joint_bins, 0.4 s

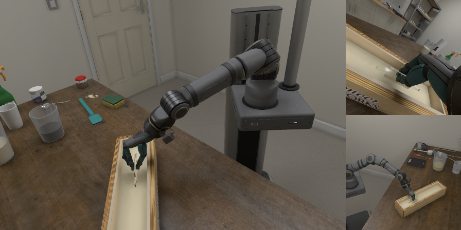R joints 11 58 -54 67 26 32 44, 507 -456 87, 23 -12 -97, 1 -99 13, 0, tips 13 32 104, 19 42 105, 3 45 105. Torso joints 545. Camera 1037 -270 592, -84 -10 -53, -6 99 -8

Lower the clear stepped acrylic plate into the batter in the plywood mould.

128 130 129 129 128 125 129 0 128 128 128 128 128 128 128 128 128 128
